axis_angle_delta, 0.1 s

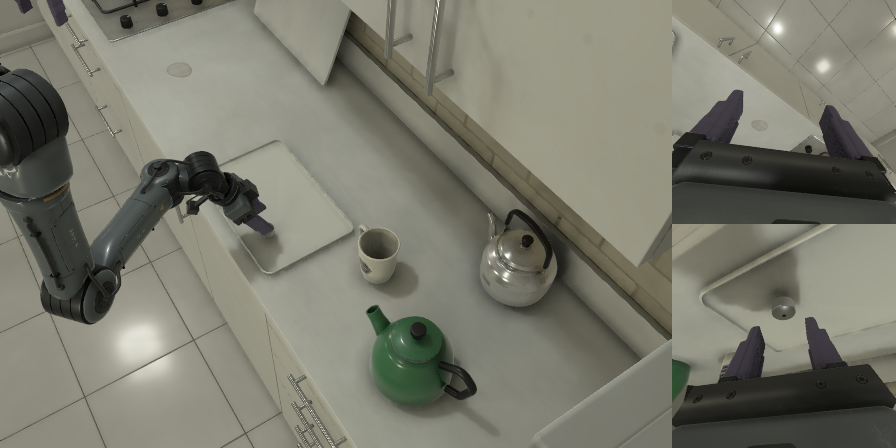R 408 -332 76, 36 -35 -87, 69 72 0, 51. L 498 263 361, 0 0 -100, 0 100 0, 94. Base. Camera -327 -910 1215, 55 29 -78, 47 -88 0

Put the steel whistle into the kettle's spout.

right position: 0.1 0.2 -0.9; rotation: -0.19 -0.37 0.91 0.6
left position: 0.0 0.0 0.0; rotation: -0.98 0.17 -0.10 0.1
base: 0.0 0.0 0.0
